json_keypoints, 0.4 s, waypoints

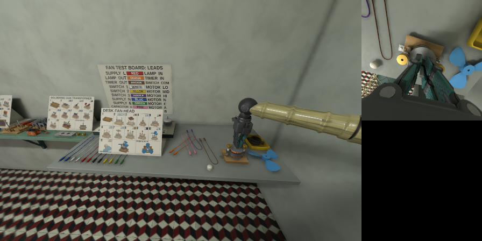R 719 -333 115, 0 0 -100, -5 -100 0, 11. Base. Camera 142 0 560, 89 1 -46, 1 -100 0
{"arm": {"points": [718.9, -333.4, 234.9, 719.6, -317.6, 114.9, 718.1, -348.5, 114.9]}, "base": [0.0, 0.0, 0.000]}

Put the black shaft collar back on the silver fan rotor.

{"arm": {"points": [719.2, -333.2, 229.1, 720.1, -318.7, 109.2, 718.8, -347.2, 109.1]}, "base": [-0.1, 0.0, 0.000]}
